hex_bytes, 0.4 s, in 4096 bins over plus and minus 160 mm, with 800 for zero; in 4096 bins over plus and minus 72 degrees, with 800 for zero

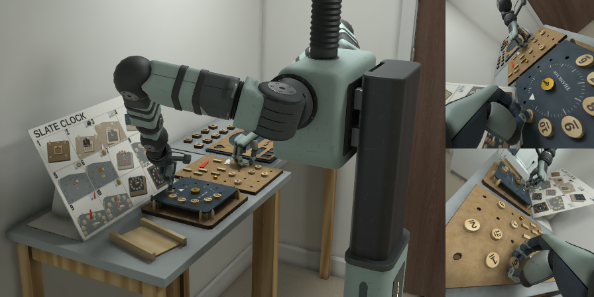R 74 719 1865, 1 100 0, -90 1 -44, 17, tips 13 25 104, 20 54 105, 5 54 105, -9 34 53. L -144 684 1593, -1 100 2, -15 1 -99, 0, tips 18 -37 67, 15 -38 104, 5 -36 62, -8 -34 55. Base. Camera 741, 0 34 94, 100 0 0

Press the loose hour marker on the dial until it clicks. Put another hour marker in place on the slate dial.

81381A67B803804839FBA8008008008008008008008008008008017DD81B83964A800800800FFF80080080080081E800800800800800800800800800800
